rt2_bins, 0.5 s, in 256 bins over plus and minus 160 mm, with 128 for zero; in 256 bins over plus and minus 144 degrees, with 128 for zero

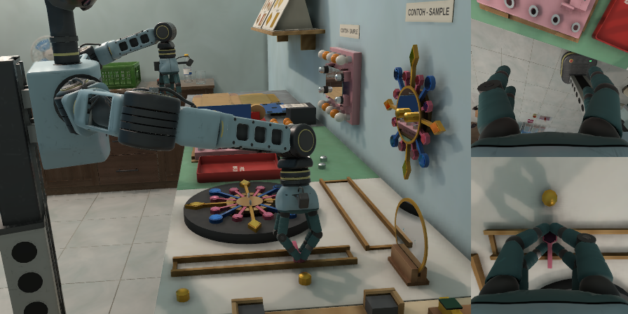R 437 -491 33, -7 -23 -97, -96 28 0, 0, tips 18 -6 131, 19 8 131, -19 11 131, -19 -10 132. L 383 394 227, 0 0 -100, 0 -100 0, 112, tips 19 66 131, 19 -66 131, -19 -66 131, -19 66 131. Base. Camera 53 -1240 488, 31 90 -29, 94 -34 -4

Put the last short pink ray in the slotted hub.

0 148 182 161 128 128 147 255 128 135 125 128 118 123 128 119 123 128 138 123 128 128 128 128 128 128 0 128 128 128 128 128 128 128 128 128 128 128 128 128 128 128
